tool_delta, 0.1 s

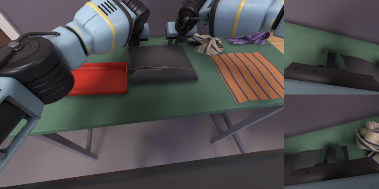R 147 360 543, -6 87 49, 99 0 12, 23. L -39 362 524, -8 87 48, 99 1 14, 23. Base. Head -7 56. Camera 380, 0 83 56, 100 0 0

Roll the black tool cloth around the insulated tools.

R499500503 L499500503 B500500500
